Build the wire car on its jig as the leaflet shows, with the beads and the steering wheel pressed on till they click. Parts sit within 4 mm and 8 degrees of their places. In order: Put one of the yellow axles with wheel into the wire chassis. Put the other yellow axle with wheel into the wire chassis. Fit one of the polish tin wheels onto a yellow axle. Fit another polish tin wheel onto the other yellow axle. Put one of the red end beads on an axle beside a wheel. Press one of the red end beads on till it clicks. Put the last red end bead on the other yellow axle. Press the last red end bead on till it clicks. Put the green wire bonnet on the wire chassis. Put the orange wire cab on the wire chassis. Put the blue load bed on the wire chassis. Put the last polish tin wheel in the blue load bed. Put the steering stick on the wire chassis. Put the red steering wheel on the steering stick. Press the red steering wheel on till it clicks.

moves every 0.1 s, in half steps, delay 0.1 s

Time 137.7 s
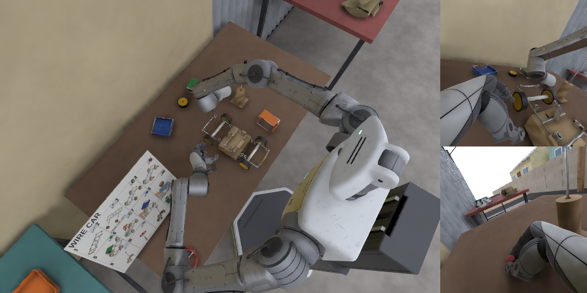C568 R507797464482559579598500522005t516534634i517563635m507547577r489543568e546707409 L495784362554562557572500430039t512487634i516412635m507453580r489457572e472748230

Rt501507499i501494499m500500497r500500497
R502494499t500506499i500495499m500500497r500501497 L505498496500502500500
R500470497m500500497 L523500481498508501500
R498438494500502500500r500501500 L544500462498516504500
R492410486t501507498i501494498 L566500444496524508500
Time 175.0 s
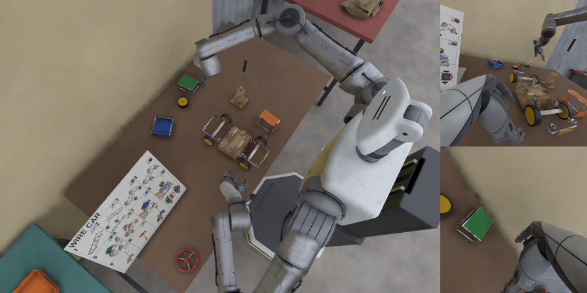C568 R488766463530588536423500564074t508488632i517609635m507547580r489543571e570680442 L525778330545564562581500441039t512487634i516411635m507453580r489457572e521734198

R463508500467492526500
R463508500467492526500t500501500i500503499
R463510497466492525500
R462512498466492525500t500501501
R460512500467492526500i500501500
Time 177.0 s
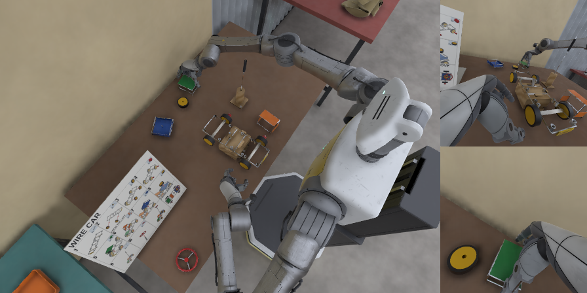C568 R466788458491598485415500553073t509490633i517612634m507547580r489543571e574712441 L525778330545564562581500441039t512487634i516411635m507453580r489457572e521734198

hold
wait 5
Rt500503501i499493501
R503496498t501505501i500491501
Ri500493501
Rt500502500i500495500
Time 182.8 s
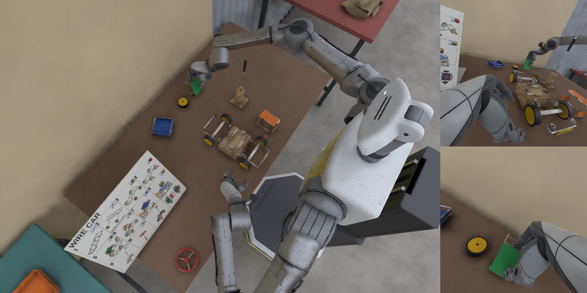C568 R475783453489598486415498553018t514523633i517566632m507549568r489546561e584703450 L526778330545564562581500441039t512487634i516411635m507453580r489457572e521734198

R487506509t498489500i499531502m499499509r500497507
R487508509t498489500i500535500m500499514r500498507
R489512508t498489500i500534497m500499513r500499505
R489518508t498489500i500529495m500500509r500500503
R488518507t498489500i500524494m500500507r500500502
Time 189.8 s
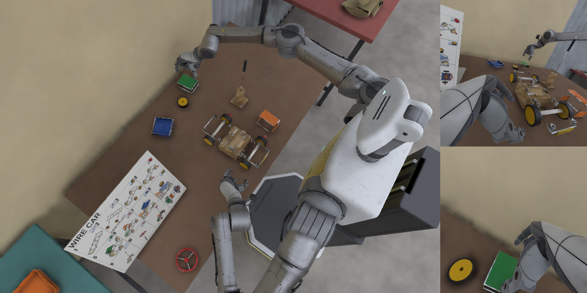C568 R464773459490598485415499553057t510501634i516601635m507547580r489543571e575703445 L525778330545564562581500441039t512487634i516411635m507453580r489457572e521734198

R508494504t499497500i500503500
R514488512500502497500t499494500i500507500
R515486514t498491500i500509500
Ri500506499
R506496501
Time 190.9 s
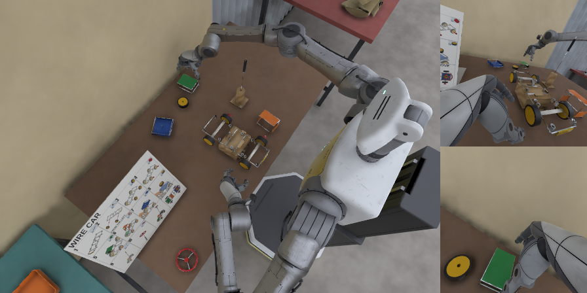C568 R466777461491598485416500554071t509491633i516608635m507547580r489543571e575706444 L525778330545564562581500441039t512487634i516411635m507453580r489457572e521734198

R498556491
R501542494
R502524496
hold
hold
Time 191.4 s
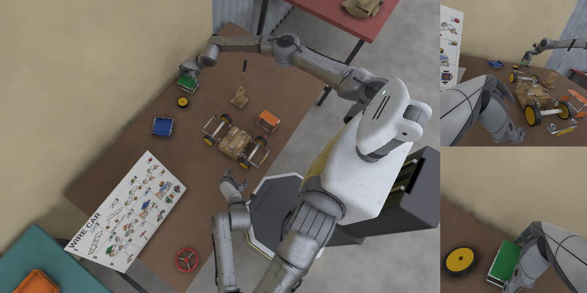C568 R465788460491598485416500554071t509491633i516608635m507547580r489543571e573712440 L525778330545564562581500441039t512487634i516411635m507453580r489457572e521734198

R503498500
hold
Rt500502500i500502499
Rt501505501i500499500
Rt501506501i500498500
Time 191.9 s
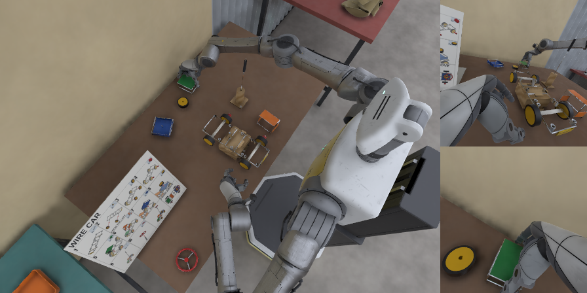C568 R465788460491598485416500554067t509493634i516605636m507547580r489543571e573712440 L525778330545564562581500441039t512487634i516411635m507453580r489457572e521734198

Rt501505500i500500499
hold
Rt499500500i500506498
Rt499504501i500501500m500500498r500500498
Rt500508502i500498501m500500496r500500497
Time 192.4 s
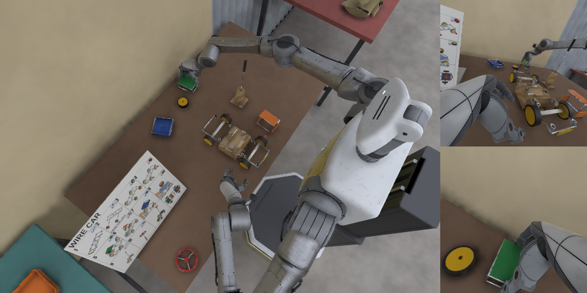C568 R465788460491599485416500554062t510497634i516603637m507547580r489543571e573712440 L525778330545564562581500441039t512487634i516411635m507453580r489457572e521734198

Rt500507501r500500497
Rt499505501i500496501m500500497r500500497
Rt499505500i500495501m500500497r500500497
Rt499505500m500500497r500500497
Rt499505500m500500497r500501497
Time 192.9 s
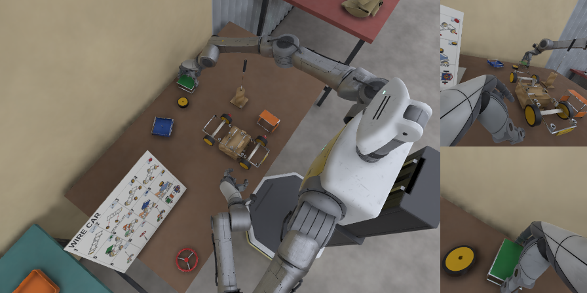C568 R465788460491599485416500554059t510500635i516603637m507547574r489543566e573712440 L525778330545564562581500441039t512487634i516411635m507453580r489457572e521734198

Rt499505500m500500497r500501497
R504492499t499506501i500495501m500500497r500501497
R504484499t499506501m500500497r500501497
R504478499t499506501i500494501m500500497
R503476498498500501500t499506500m500501498r500501499
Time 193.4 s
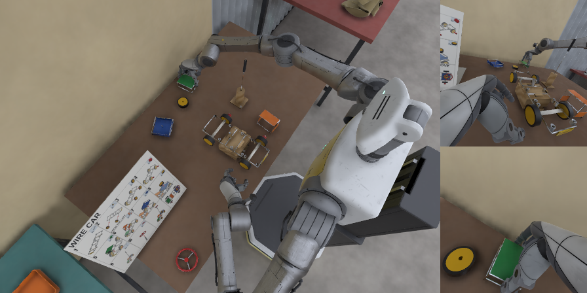C568 R465787460491599485416500554059t510500635i516603637m507547570r489545561e573711441 L525778330545564562581500441039t512487634i516411635m507453580r489457572e521734198

R504476499t499506500m500501498r500501499
R503476500t499506500
R503480500t499506501
Rt499506501
Rt499507501
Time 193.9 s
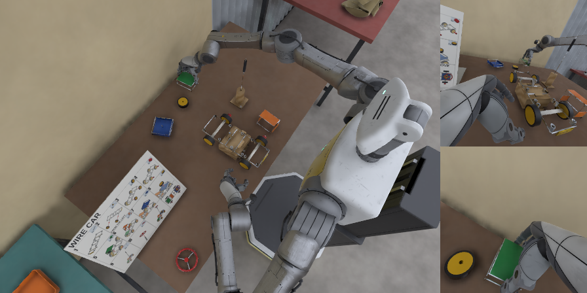C568 R465782460490598485416500554059t510500634i516602637m507548567r489546560e574708443 L525778330545564562581500441039t512487634i516411635m507453580r489457572e521734198

Rt499507500
Rt499507500
R515488484500506500500t499506500
R533476461500516500500t499506501
R552462439502528499500t499506501i501494501
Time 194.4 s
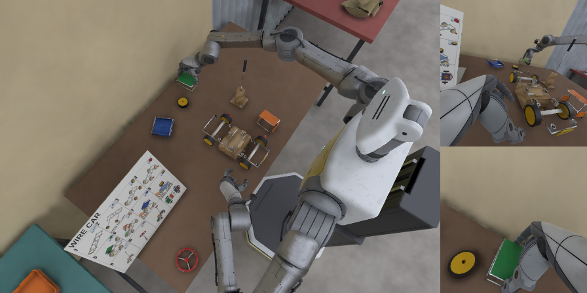C568 R468780456490598485419500558059t510500634i516603637m507548567r489546560e577703446 L525778330545564562581500441039t512487634i516411635m507453580r489457572e521734198

R564454425500536497500t499507501
R570448419500540497500t498507500
R571448418499540496500t499507500
R571448418499538496500t499507500
R571450418499540496500t499507501
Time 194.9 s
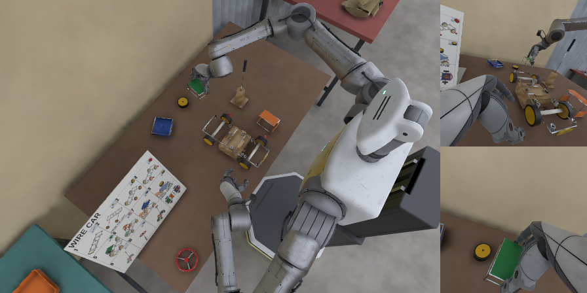C568 R484768436485598489442500582059t510500634i517602637m507548567r489546560e581684451 L525778330545564562581500441039t512487634i516411635m507453580r489457572e521734198

R572450415501540494500t499507501i500493501
R569450415501540494500t499507500i499493500
R570454413501540494500t499507500
R570460413501540494500t499507501
R572470415501540494500t499507501
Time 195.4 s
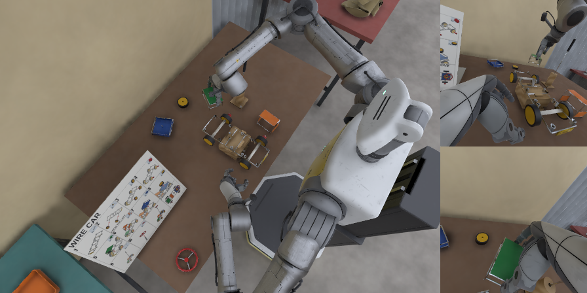C568 R502757415484599495474501597059t510500634i516602636m507548567r489546560e576675447 L525778330545564562581500441039t512487634i516411635m507453580r489457572e521734198

R570480413499540496500t499509501i500493501
R570492413499540496500t499509500e444502454
R570502413499540496500t499509500e437482442
R570508413501542494500t499508500i501492501e430464425
R570512413502542496500t499508501e429458413
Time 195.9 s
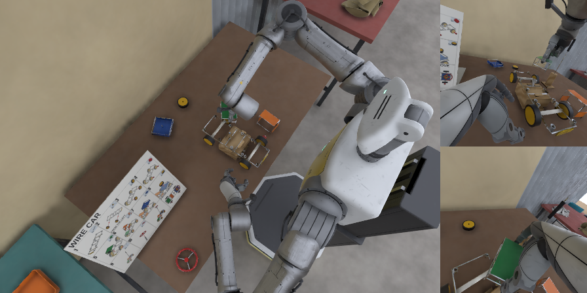C568 R517755396484599500505501600058t510501634i516602636m507548567r489546560e566673438 L525778330545564562581500441039t512487634i516411635m507453580r489457572e521734198

R570514413502540496500t499508501e432460408
R572516415499540496500t499509501e444482420
R572516415499542496500t499509501e451510430
R572516415499542496500t499509501e454512427
R570516416499540496500t499509500e459520431
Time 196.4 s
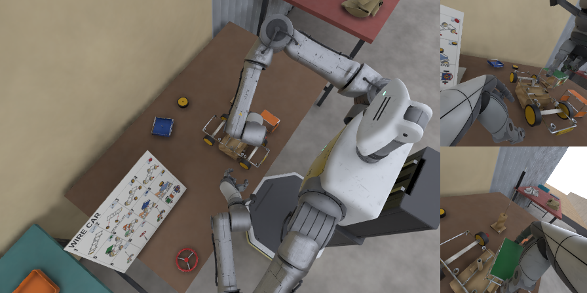C568 R537760372487599506544500590058t510500634i517601636m507548567r489546560e548668414 L525778330545564562581500441039t512487634i516411635m507453580r489457572e521734198

R569516415498540497500t499509500e467534445
R557528433498532497500t499509500
R534540462499520498500t499508501
R515538484t499508501
Rt499509501
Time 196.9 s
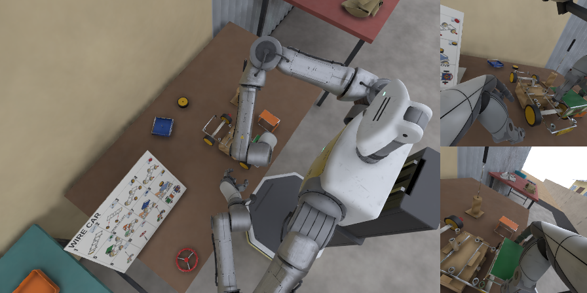C568 R548767359490599509563499578058t510500634i517601636m507548567r489546560e542677404 L525778330545564562581500441039t512487634i516411635m507453580r489457572e521735198

Rt499509501
R504498499499500498500t499509501
Rt499509501
Rt499509500
R500502500497502500500t499509500
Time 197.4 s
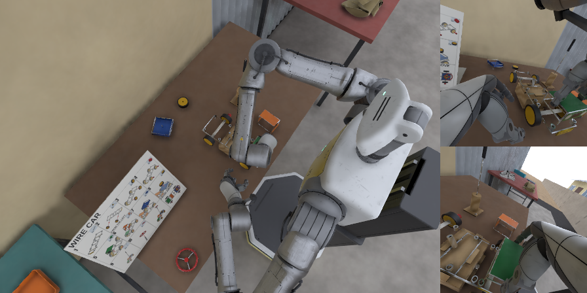C568 R548768358491599508563499578058t510500634i517601636m507548567r489546560e542678404 L525778330545564562581500441039t512487634i516411635m507453580r489457572e521734198

R497506500493502500500t499508500
R497508500t499508501i499492501
R500506500t499508501
R503506500498500501500t500509501
R503508500t499509501
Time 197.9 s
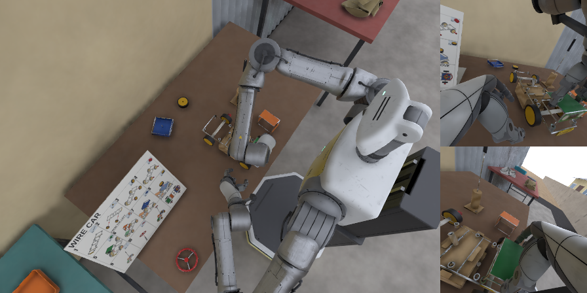C568 R547770358491599505564502577058t510500634i516601636m507548567r489546560e543680405 L525778330545564562581500441039t512487634i516411635m507453580r489457572e521734198

R503510500t499509501
R503510500t499508500
R503508500t499508500
R503508500t499508500i501492501
R503508500t499509501
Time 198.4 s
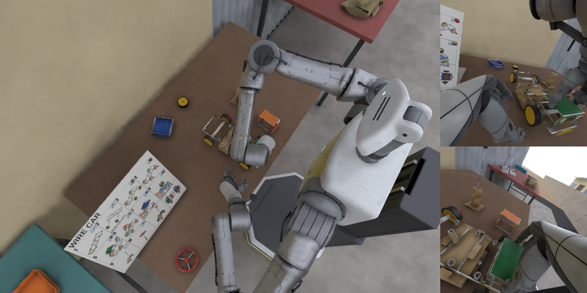C568 R547772358491599505564502577058t510500634i516601636m507548567r489546560e543682405 L525778330545564562581500441039t512487634i516411635m507453580r489457572e521734198

Rt499509501
Rt499509501
Rt499509501
Rt499509501
Rt499509501
Rt499509500
R503500500t499509500
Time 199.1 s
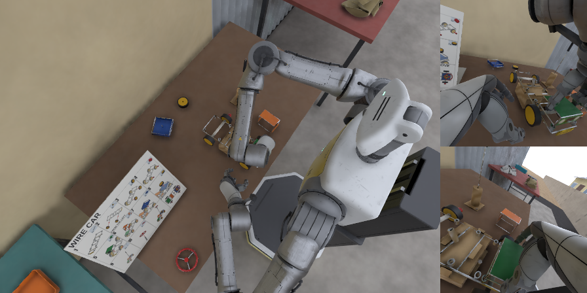C568 R547773358491599505564502577058t510500634i517601636m507548567r489546560e543682405 L525778330545564562581500441039t512487634i516411635m507453580r489457572e521734198

Rt499509500
Rt499508501
Rt499508501
Rt499509501
Rt500506501i500495501
Rt500502500i500499500
Rt500499500i500501500
hold
Rt500499500
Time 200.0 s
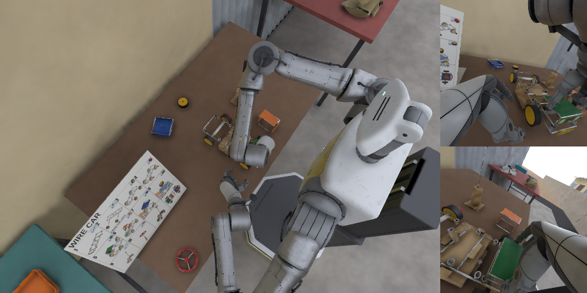C568 R547773358491599505564502577061t510498634i517603636m507548567r489546560e543682405 L525778330545564562581500441039t512487634i516411635m507453580r489457572e521734198

Rt500499500i500501500
Rt499497500i500503500
Rt499494500i500506499m500499504r500499504
Ri500505499m500498507r500499506
Rm500498508r500499506
Ri499502500m500500507r500499506
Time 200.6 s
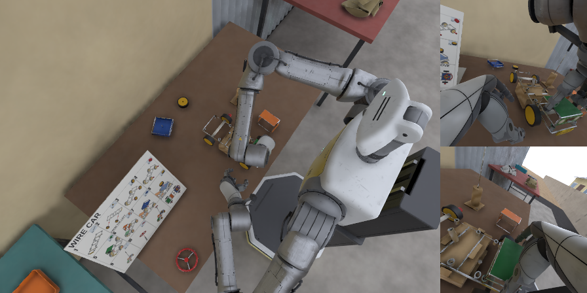C568 R547773358491599505564502577070t509492634i517609635m507546574r489545566e543682405 L525778330545564562581500441039t512487634i516411635m507453580r489457572e521734198

Rm500501505r500499505
Rm500501503r500499504
Rm500500502
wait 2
R503494500
R504478502
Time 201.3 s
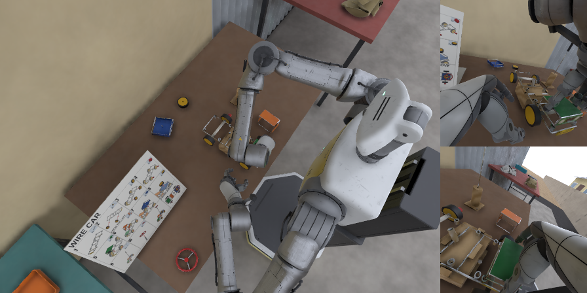C568 R547773358491599505564502577070t509492634i516609635m507547580r489544571e543682405 L525778330545564562581500441039t512487634i516411635m507453580r489457572e521734198

R506462501
R506450498
R506446498
R506448498
R504456499
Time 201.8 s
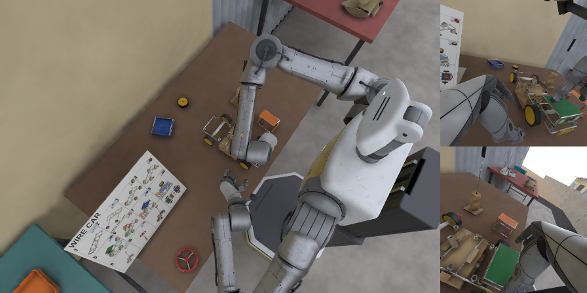C568 R548764358490599505564503577070t509492634i516609635m507547580r489544571e544676406 L525778330545564562581500441039t512487634i516411635m507453580r489457572e521734198

R503474500
hold
hold
hold
B497503500
B489510500
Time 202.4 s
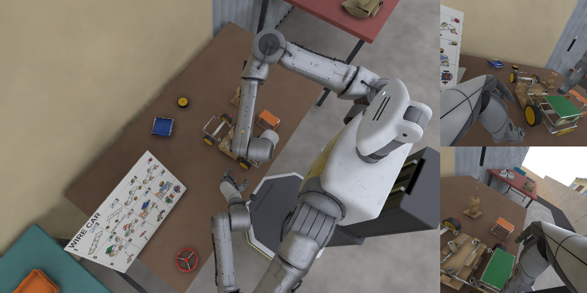C568 R548758358491599505564502577070t509492634i516609635m507547580r489544571e545672406 L525778330545564562581500441039t512487634i516411635m507453580r489457572e521734198

B477521500
B466530500
B459537500
B456540500
B455541500
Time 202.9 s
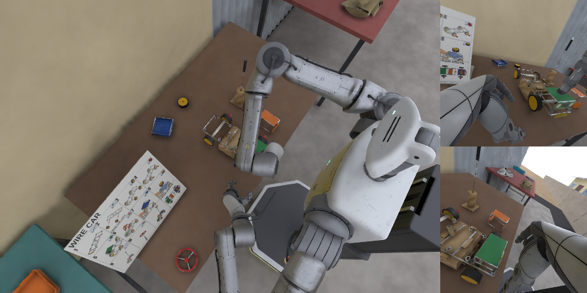C568 R553758338490599505564502577070t509492634i516609635m507547580r489544571e549672384 L530778310545564562581500441039t512487634i516411635m507453580r489457572e526734175

B458538500
B465532500
B475523500
B486513500
hold
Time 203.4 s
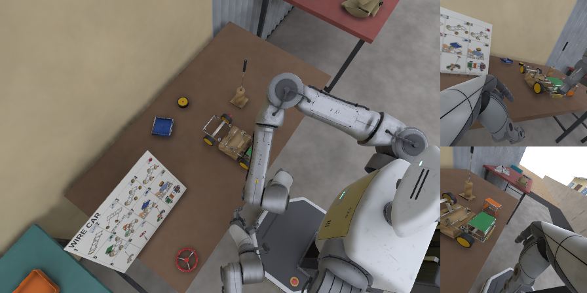C568 R557758315490599505564502577070t509492634i516609635m507547580r489544571e553672365 L534778287545564562581500441039t512487634i516411635m507453580r489457572e529735156

hold
hold
hold
hold
hold
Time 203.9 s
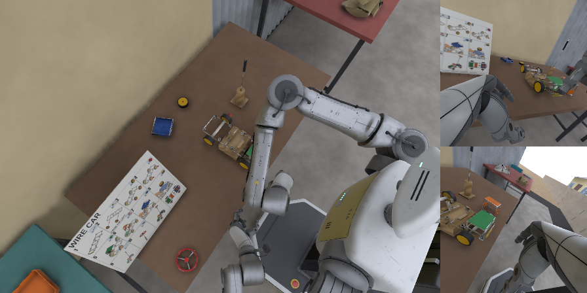C568 R557758315491599505564502577070t509492634i516609635m507547580r489544571e553672363 L534778287545564562581500441039t512487634i516411635m507453580r489457572e530734155

hold
hold
hold
hold
R501480514488496501500t500499500i500503499
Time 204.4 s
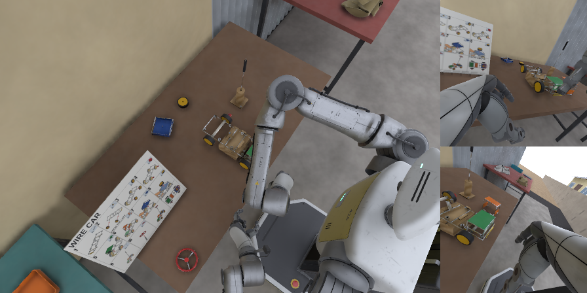C568 R557758314491599505564502577070t509492634i516609635m507547580r489544571e553672363 L534778287545564562581500441039t512487634i516411635m507453580r489457572e530734155

R498460531477492502500
R496444548468490501500
R494438552466488500500
R494436552463488500500
R492436550461488501500
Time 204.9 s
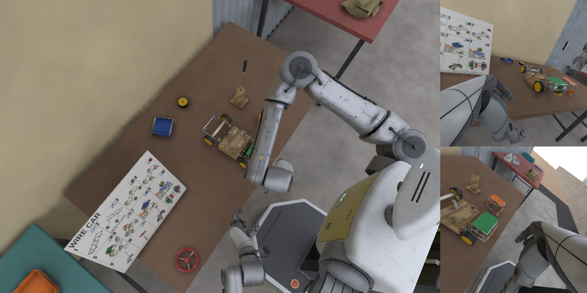C568 R555747323490598481557521579071t509491633i516609635m507547580r489544571e571664388 L534778287545564562581500441039t512487634i516411635m507453580r489457572e530734155

R492436550461488501500
R494438552461488501500
R494440552464486504500
R495444554465486506500
R496448555466488510500
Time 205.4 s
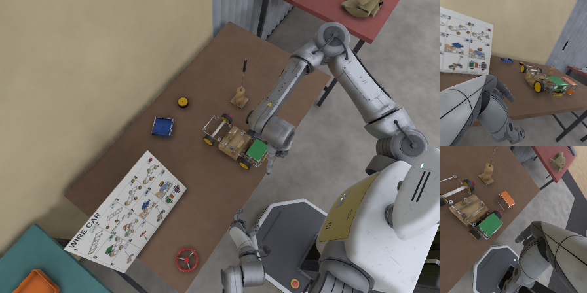C568 R553732333493587451549546574071t509491633i516609635m507547580r489544571e592664405 L534778287545564562581500441039t512487634i516411635m507453580r489457572e530734154

R497452557465488513500
R499458556467488519500
R500462554467488522500
R501466556468490524500
R501468556472490526500e591518520
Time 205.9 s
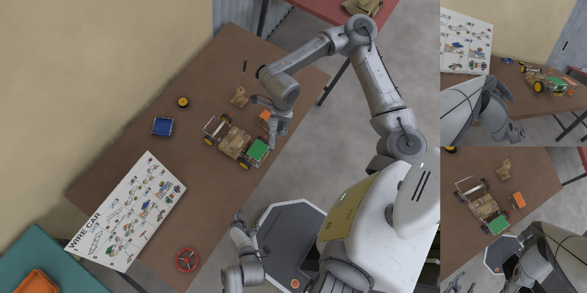C568 R552718348489565425531574560071t509491633i516609635m507547580r489544571e623670418 L534778287545564562581500441039t512487634i516411635m507453580r489457572e530734154

R503472558474490529500
R505478558478490531500
R507486560483492535500
R508492558488492538500
R510498557494494539500
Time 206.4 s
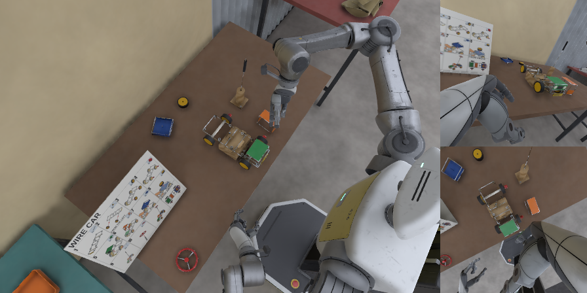C568 R552712363482545413504589546071t509491633i516609635m507547580r489544571e645675421 L534778287545564562581500441039t512487634i516411635m507453580r489457572e529734154

R511504556498494538500
R513510555504494539500
R513516555508496538500
R516522553514496537500
R518530549519494533500
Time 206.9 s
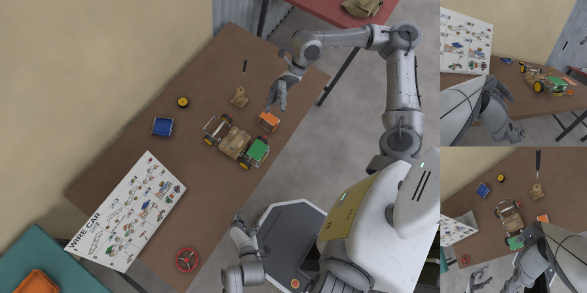C568 R554714376474539412474585546071t509491633i516609635m507547580r489544571e661678419 L534778287545564562581500441039t512487634i516411635m507453580r489457572e529734154

R518536544524494529500
R516540543527496527500
R518544539531496525500
R520550537534494522500e537492486
R520554535534492520500e531492487
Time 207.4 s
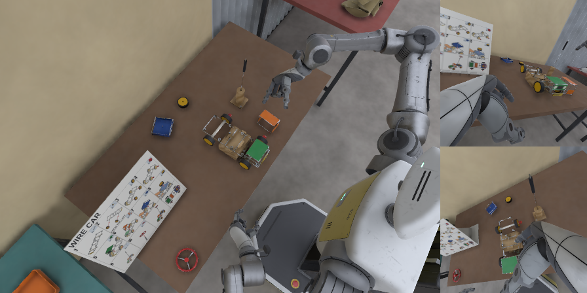C568 R558725389466552421450561561071t509491633i516609635m507547580r489544571e676678414 L534778287545564562581500441039t512487634i516411635m507453580r489457572e529734154

R521558532535492517500
R521566529537492513500
R522570526537490510500
R522572523538490507500
R521572522538490504500
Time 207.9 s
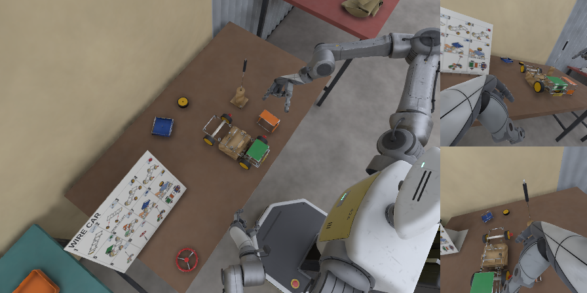C568 R563743398465570437437532571071t509491633i516609635m507547580r489544571e681679413 L534778287545564562581500441039t512487634i516411635m507453580r489457572e529734155

R521572522538490504500
R521572522538490504500
R521566519535490504500
R516552515530492503500
R510530507517496503500
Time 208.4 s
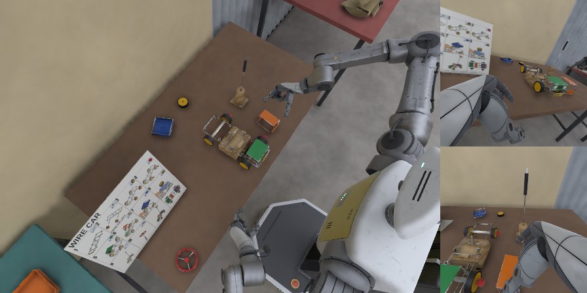C568 R568762405466585459430506571071t509491633i516609635m507547580r489544571e682682413 L534778287545564562581500441039t512487634i516411635m507453580r489457572e529734155

R504510502
hold
hold
R500498497502500499500
hold
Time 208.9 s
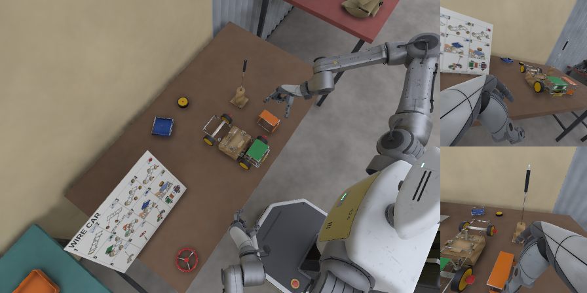C568 R569764406466587463429502570071t509491633i516609635m507547580r489544571e682683413 L534778287545564562581500441039t512487634i516411635m507453580r489457572e529734155

R498508494
R492526489502500499500
R488542484
R485548483
R488544487
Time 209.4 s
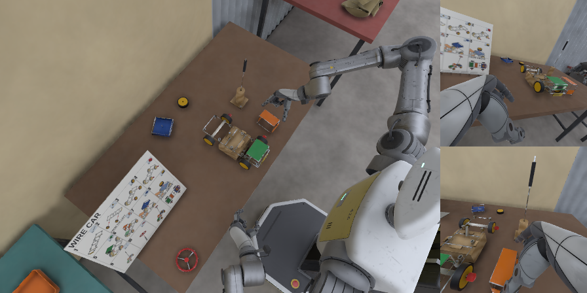C568 R567771404467587464429502570071t509491633i516609635m507547580r489544571e680688414 L534778287545564562581500441039t512487634i516411635m507453580r489457572e529734155

R492536489
R496522491
R500510493
hold
hold
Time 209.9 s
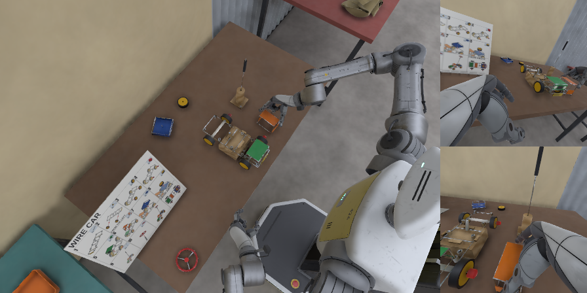C568 R565778402467587464429502570071t509491633i516609635m507547580r489544571e677696415 L535778287545564562581500441039t512487634i516411635m507453580r489457572e529734155

hold
hold
hold
R499498498
R498498497
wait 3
Rt501505500i500498500
Rt501506500i500496500
